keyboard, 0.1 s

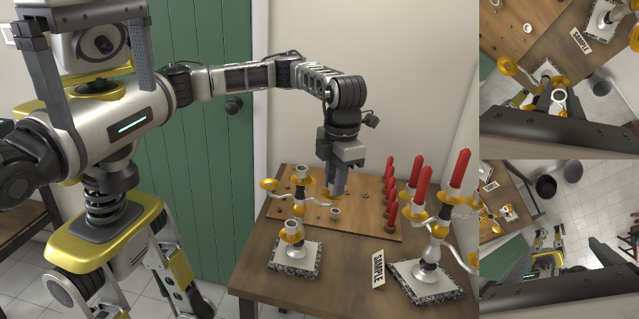R -144 116 348, 0 100 0, -46 0 -89, 110. L 190 420 609, 0 100 0, 28 0 -96, 26. Base. Camera 648, -2 50 87, 100 3 0

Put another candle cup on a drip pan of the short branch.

L> e12 x6
